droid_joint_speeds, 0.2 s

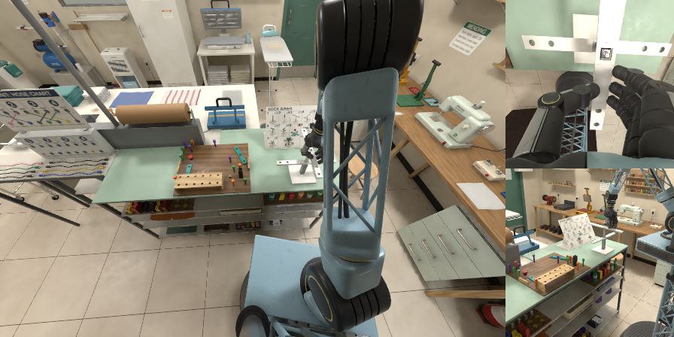R joints -28 31 -33 116 25 39 57, 640 8 1147, 1 -1 -100, 22 -98 2, 16, tips 0 5 166, 30 44 178, 0 44 178, -30 44 179. Torso joints 706. Base. Camera 13 215 1848, 58 10 -81, 16 -99 0

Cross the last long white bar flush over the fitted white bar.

[0.02, 0.03, 0.02, 0.00, 0.02, -0.02, -0.01, 0.99, 0.000, 0.000, 0.000, 0.000, 0.000, 0.000, 0.000, 0.000, 0.000, 0.000, 0.000, 0.000, 0.000, 0.000, 0.000, 0.00]
